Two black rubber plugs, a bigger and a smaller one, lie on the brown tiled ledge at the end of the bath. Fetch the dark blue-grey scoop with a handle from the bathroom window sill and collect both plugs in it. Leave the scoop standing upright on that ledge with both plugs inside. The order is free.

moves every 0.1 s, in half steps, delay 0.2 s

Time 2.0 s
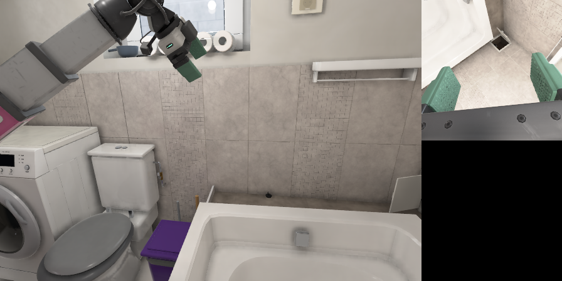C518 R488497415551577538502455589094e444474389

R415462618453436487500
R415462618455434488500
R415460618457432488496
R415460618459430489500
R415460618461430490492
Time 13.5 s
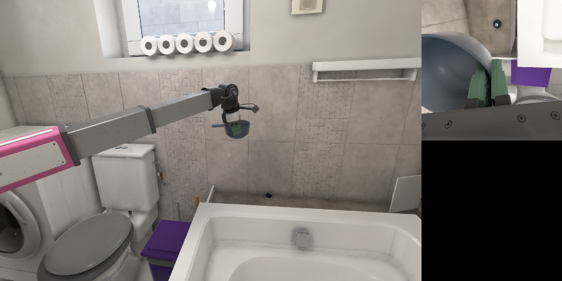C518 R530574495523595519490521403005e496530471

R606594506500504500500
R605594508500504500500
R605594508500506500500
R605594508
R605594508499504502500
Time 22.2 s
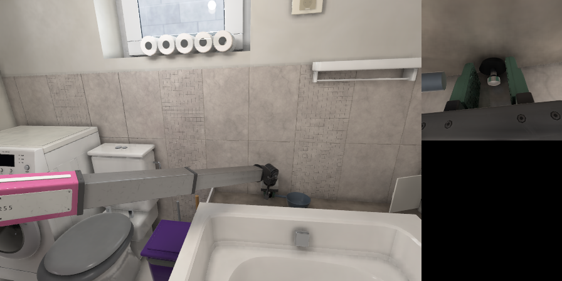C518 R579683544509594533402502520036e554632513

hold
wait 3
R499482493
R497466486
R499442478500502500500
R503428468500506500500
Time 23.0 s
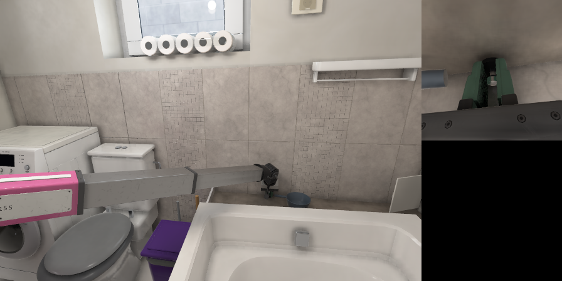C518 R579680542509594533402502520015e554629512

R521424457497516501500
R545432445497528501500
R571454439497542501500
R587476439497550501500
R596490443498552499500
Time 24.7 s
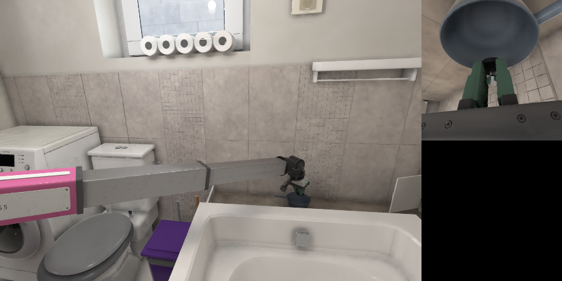C518 R612663516527594520436502577015e577614493

hold
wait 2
R501510498
R501524498
R503542499
R503550499
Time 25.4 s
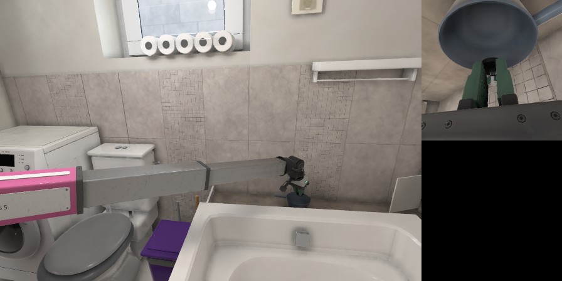C518 R612665516527594520436502577015e577617494

R503558499
R503554499
R503540499
R501526498
R500512500
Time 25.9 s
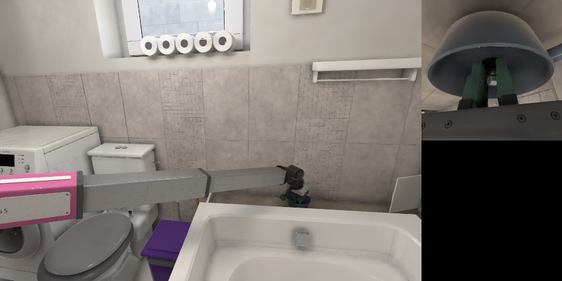C518 R613677516527594520436502577015e578627494

hold
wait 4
R501496498
hold
hold
hold
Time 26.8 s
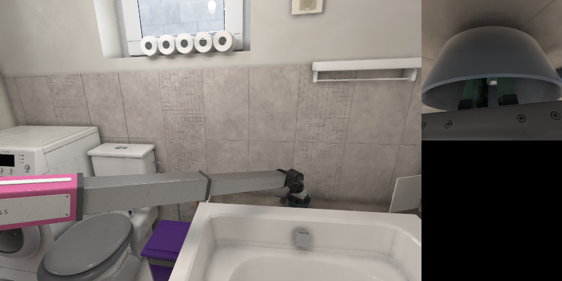C518 R613681516527594520436502577015e578631494

R501498498500500500510
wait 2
R498496499
R498486499
R496472498
R493448497
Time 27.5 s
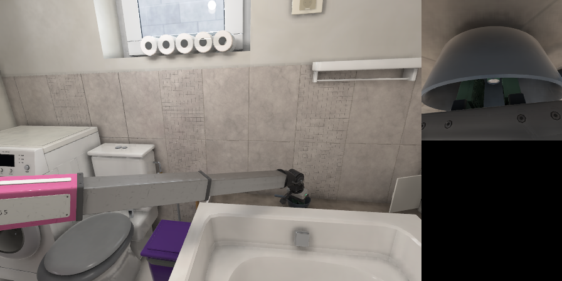C518 R613681516527594520436502577025e578630494

R483428495500502500500
R457426495500504500500
R421448497500508500500
R392478498501510503503
R379496499501512503500
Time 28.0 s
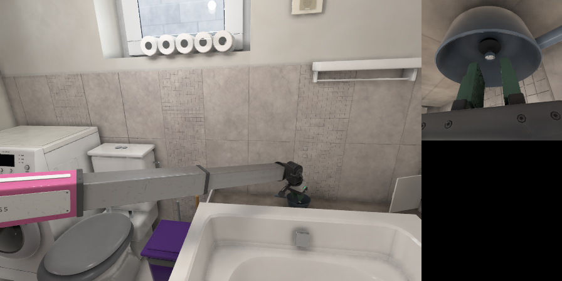C518 R607668515528594519438502578025e569617493

R378504496501512503506
R376506500501512503500
R376506500501512503503
R376506500501512503500
R376506500501512503503
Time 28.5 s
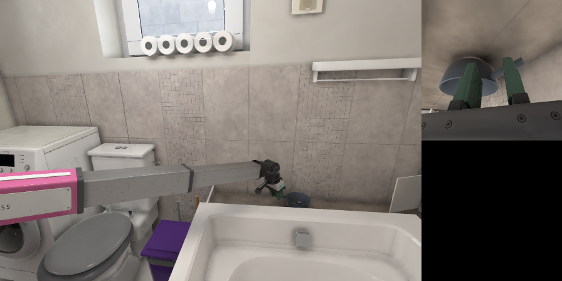C518 R576668515528595517446500584034e539618493

R377506498501512503500
R379506499501512503503
R381506499501510503500
R392506498501510503503
R407504500501508503500
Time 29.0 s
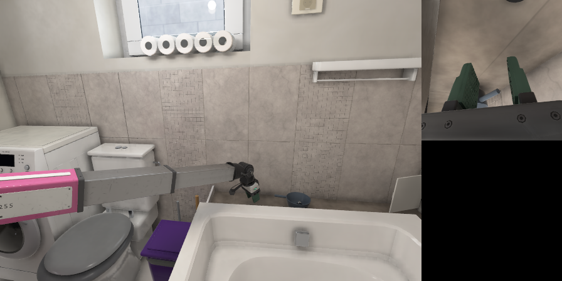C518 R548670515528595515455499589040e515619493

R431502499501506503503
R452500499501504503500
R472500499
R487498499500502500500
hold
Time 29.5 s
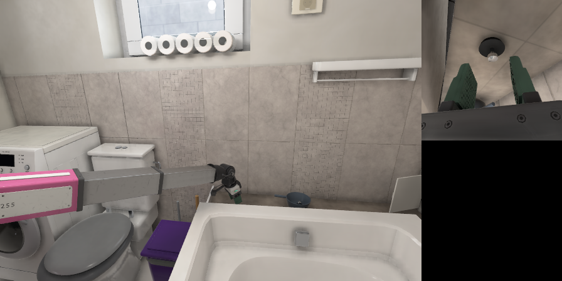C518 R527672515527595514461498592046e495620492

hold
hold
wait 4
R513510501
R524522506
R533536510
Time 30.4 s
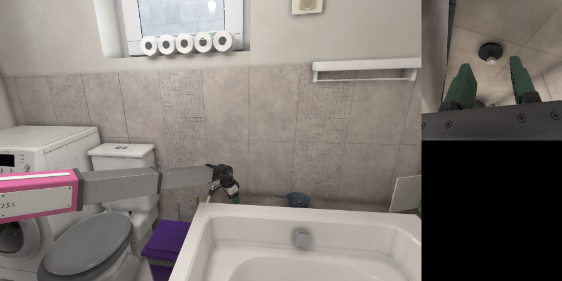C518 R526672515527595514462498592046e494621492

R534538512
R530534511
R522522509
R511510505
hold
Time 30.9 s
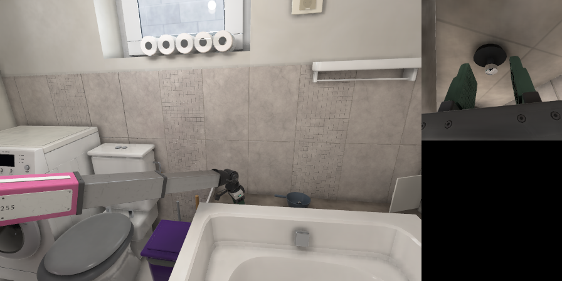C518 R533681518527595514462498592046e500628495

hold
R499496497500500500460
R501496498500500500460
R501498498500500500460
R500498500500500500460
hold
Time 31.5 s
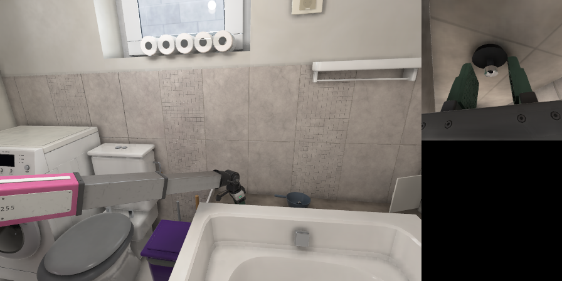C518 R534682518527595514462498592025e502629496

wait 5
R507484499
R518466499
R536442498
R552426496
R571426496
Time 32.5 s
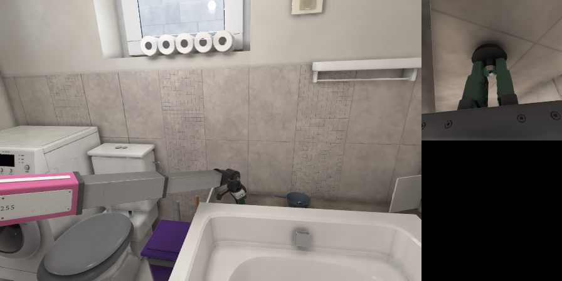C518 R535679518527595514462498592015e503627496

R587436495
R603458494
R612476493500498500500
R621490492
R621496492501498498500
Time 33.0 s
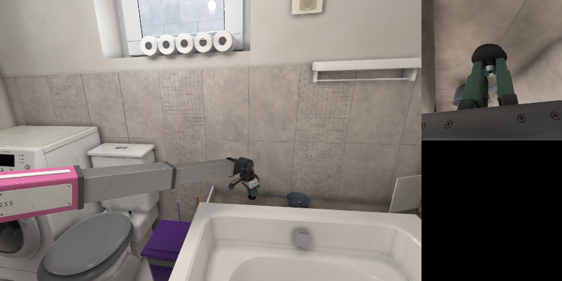C518 R554664517527595514462498592015e521613495

R618498494501498498500
R618498494
R618498494500498500500
R614498492500498500500
R601498493
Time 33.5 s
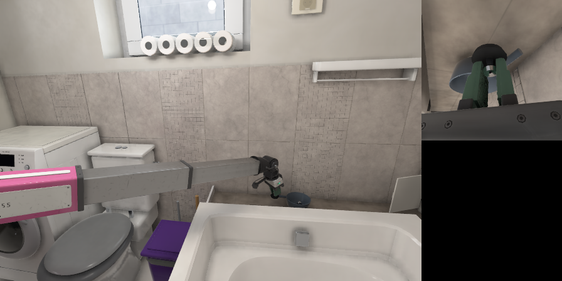C518 R587663516527595514460498592015e556613495

R582496496501498498500
R561496495
R538496497
R518496499
hold
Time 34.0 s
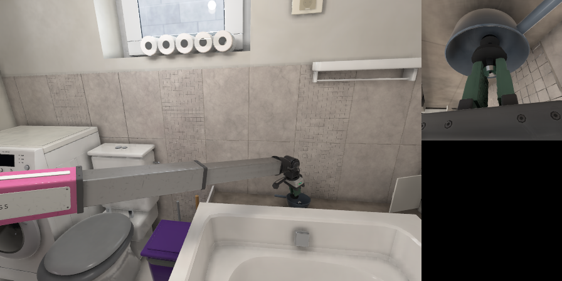C518 R609663514527595515458498591015e575614494

hold
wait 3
R499496502
hold
hold
hold
